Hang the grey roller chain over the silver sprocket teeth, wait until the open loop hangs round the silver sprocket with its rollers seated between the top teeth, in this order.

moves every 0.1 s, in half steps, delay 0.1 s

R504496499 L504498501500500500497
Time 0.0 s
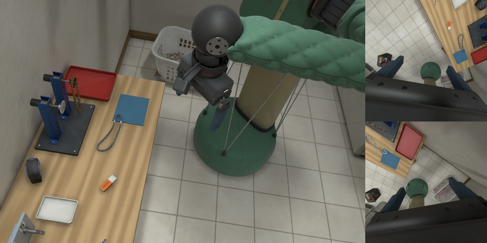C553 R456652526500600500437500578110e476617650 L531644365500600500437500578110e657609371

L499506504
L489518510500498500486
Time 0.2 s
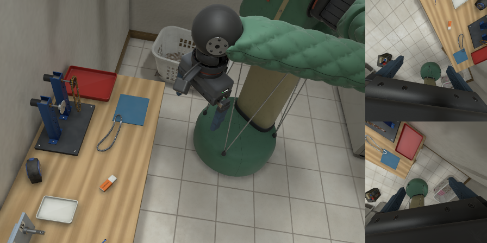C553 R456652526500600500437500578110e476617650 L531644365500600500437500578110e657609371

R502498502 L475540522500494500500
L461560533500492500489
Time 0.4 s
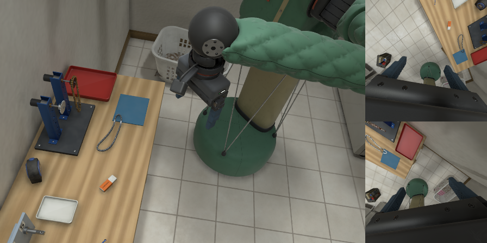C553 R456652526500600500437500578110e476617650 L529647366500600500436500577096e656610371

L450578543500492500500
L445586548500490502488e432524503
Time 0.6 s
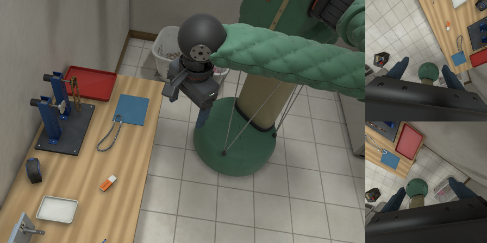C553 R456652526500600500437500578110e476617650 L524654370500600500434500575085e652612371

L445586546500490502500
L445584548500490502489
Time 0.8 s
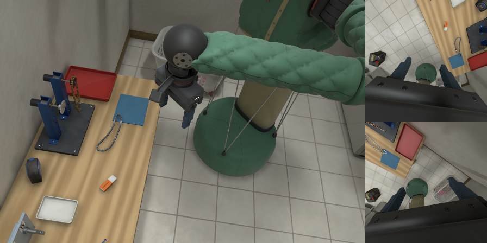C553 R455652526500600500437500578110e476617650 L518664375500600500431500573073e647614371

L445590550500490500500
L445588548500490500490
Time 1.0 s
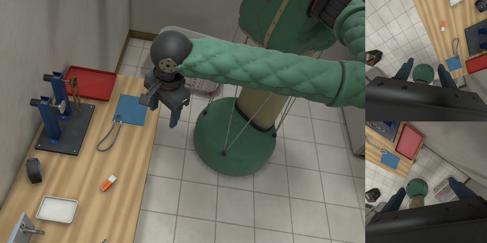C553 R455652526500600500437500578110e476617650 L512673380500600500429500570062e641616372

L445586546500490502500e419534513
L445588546500490502492
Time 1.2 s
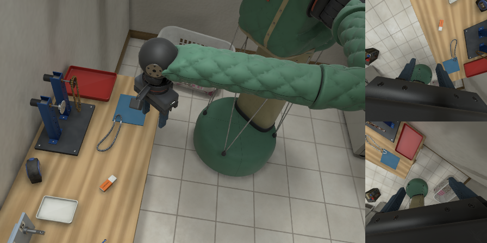C553 R456652526500600500437500578110e476617650 L506683385501600500426501568052e634620372

L445584546500490502500
L443590550500490500492
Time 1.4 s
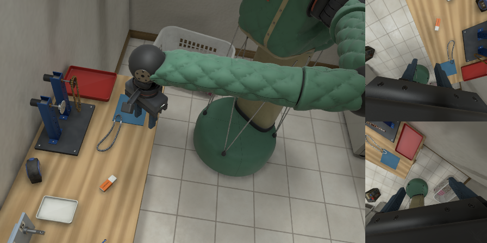C553 R455652526500600500437500578110e476617650 L500692389500600500424500565044e628622373

R504496499 L443588548500490500500
L445586548500490502491e417546528
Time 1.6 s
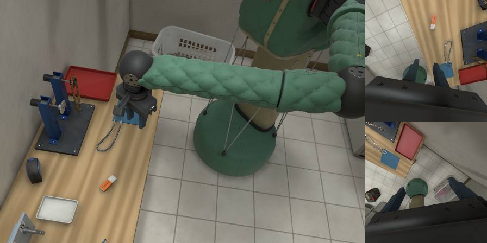C553 R455652526500600500437500578110e476617650 L493701394501600500422501562036e620627375

L445586546498490502500
L445586546498490502492
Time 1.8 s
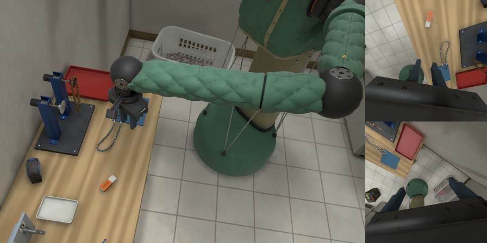C553 R455652526500600500437500578110e476617650 L487711399500600500419500559027e613631377

L447586547500490502500
L447586547500490502500
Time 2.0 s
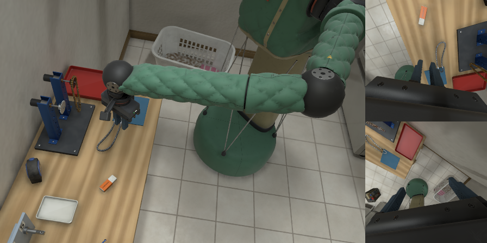C553 R455652526500600500437500578110e476617650 L481720404500600500417500556019e605635380

L450584543500492502500
L454584538500492500500e428560544
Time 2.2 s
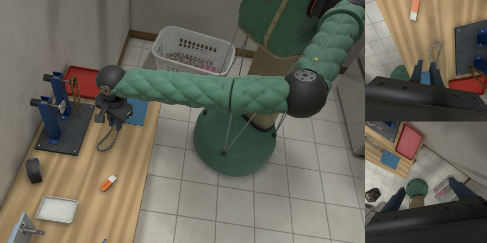C553 R455652526500600500437500578110e476617650 L475729409500600500415500553019e598641384

L461582533e431556546
L466576530500496502497
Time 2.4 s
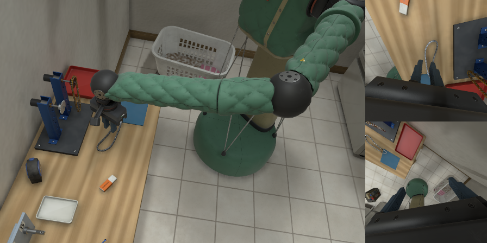C553 R455652526500600500437500578110e476616650 L470738413501600500414501551019e592646387

L475564522500496502500
L482538515
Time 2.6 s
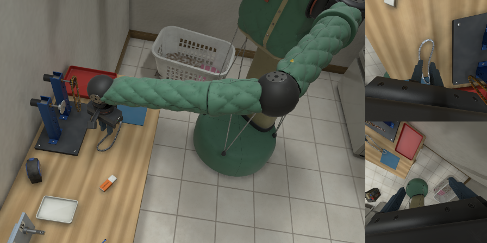C553 R455652526500600500437500578110e476617649 L467747416501600501413500550016e587650391

R506496499 L493522509
hold
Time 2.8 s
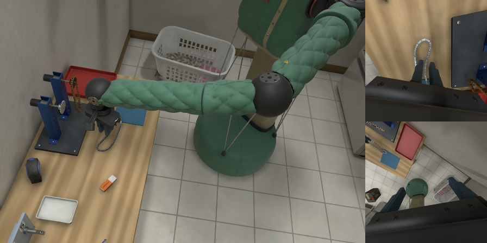C553 R455652526500600500437500578110e476617649 L465750417500600500413500549016e584653393

L502498500
R504496499
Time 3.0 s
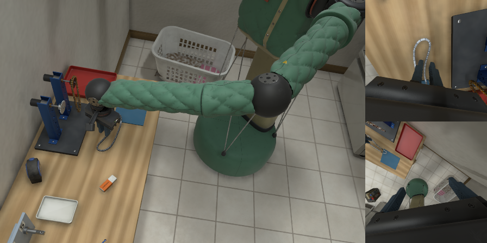C553 R456652526500600500437500578110e476617649 L465751417500600500413500549016e584654393

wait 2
L504496499
L506494499
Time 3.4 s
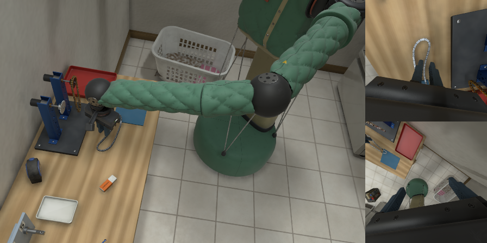C553 R456652526500600500437500578110e476617649 L465751417500600500413500549016e584654393

L506492499
hold
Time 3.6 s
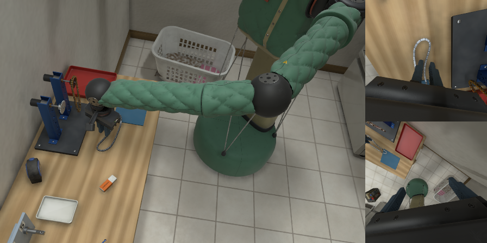C553 R456652526500600500437500578110e476617649 L465751417500600500413500549016e584654393

hold
hold
L502504502
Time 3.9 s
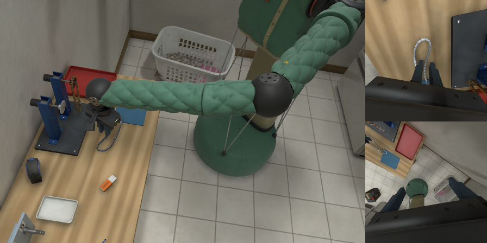C553 R456652526500600500437500578110e476617649 L465750417500600500413500549016e584654393

L505510503
L505520505498502500500
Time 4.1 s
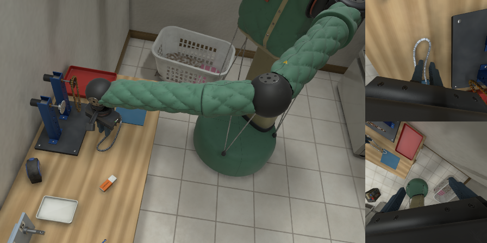C553 R456652526500600500437500578110e476617649 L465751417500600500413500549016e584654393

L505526505
L503530506
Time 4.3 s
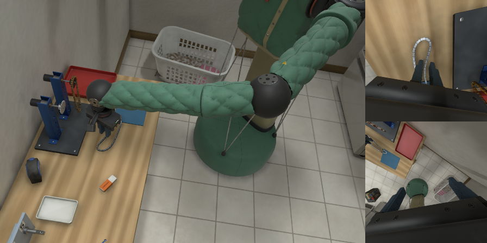C553 R456652526500600500437500578110e476617649 L465754418500600500413500550016e584655393

L504526501
L504520501
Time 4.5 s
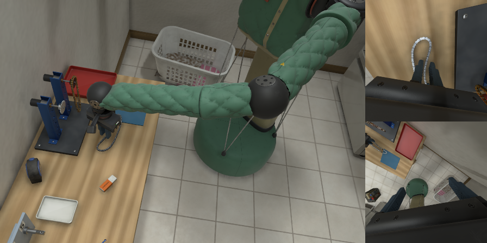C553 R456652526500600500437500578110e476617649 L465757418500600500413500550016e583657394

L504514499
L502506500
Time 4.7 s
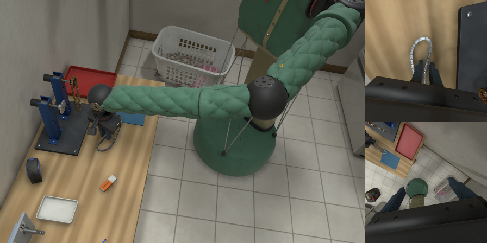C553 R456652526500600500437500578110e476617649 L466759418500600500413500550016e583659394

L502502500
L502500500500500500484
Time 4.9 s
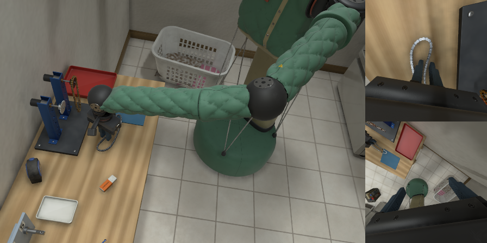C553 R456652526500600500437500578110e476617649 L466760418500600500413500550016e583659394

hold
hold
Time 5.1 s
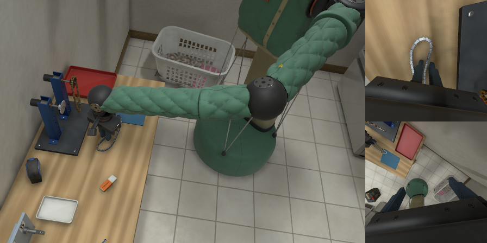C553 R456652526500600500437500578110e476617649 L465760418500600500413500550006e583659394

hold
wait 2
L504498499501500504500
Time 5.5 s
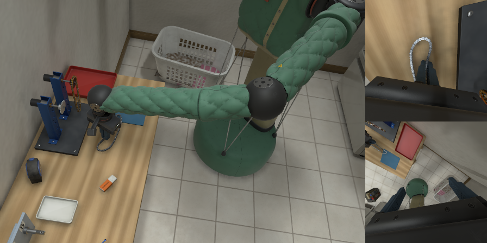C553 R456652526500600500437500578110e476617649 L465760418500600500413500550004e583660394

L504496499503500506500
L504490499506500511500
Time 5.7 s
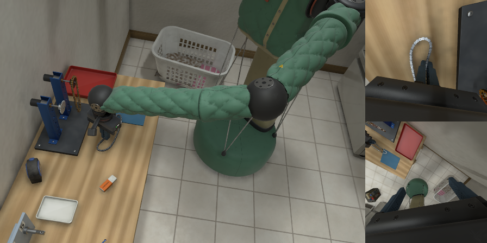C553 R456652526500600500437500578110e476617649 L465760418498600500413499550004e583660394

L504484501511500518500
L502478502515500530500
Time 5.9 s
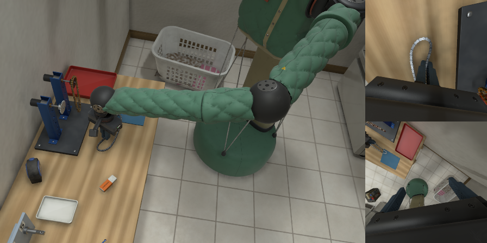C553 R455652526500600500437500578110e476617649 L466759418494600503414494550004e585660392

L502474502520498537500
L502470502526498544500e572538456
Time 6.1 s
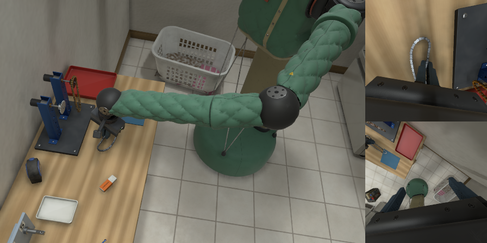C553 R456652526500600500437500578110e476617649 L466757419483598508415481549004e591661388

L503468504529498550500
L501460504532498558500
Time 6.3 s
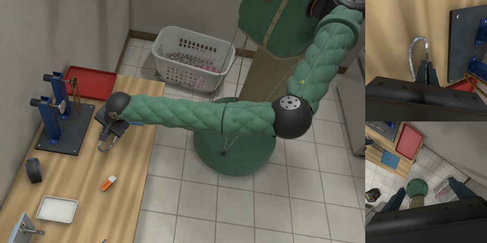C553 R456652526500600500437500578110e476617649 L465754419468593517419464546004e599663383

L501458506532496562500
L501448504533494563500
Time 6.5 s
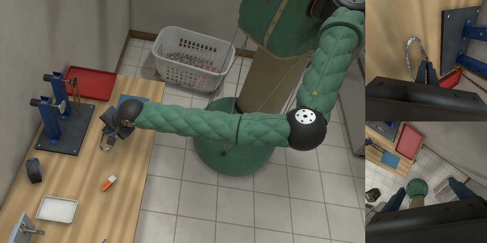C553 R456652526500600500437500578110e476617650 L465751420450583526428444540004e609668378

L503442506533492563500
L503434506531492562500
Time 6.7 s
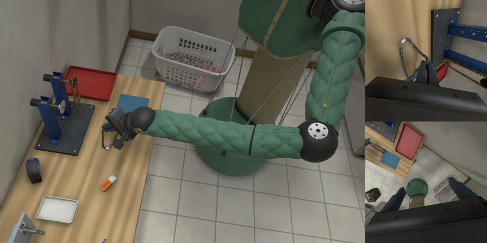C553 R456652526500600500437500578110e476617650 L465745420433566533441425531004e620675374

L501428506529488562500
L499424504526486557500e551608516
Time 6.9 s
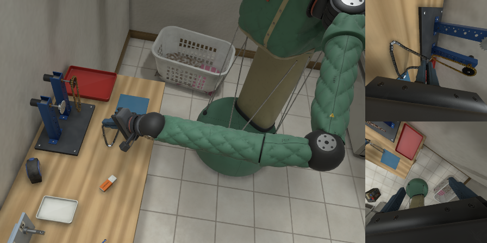C553 R456652526500600500437500578110e476617650 L465739421420547537458412521004e629684372

L497422507525484553500e539616528
L493414505522480549500e521598529
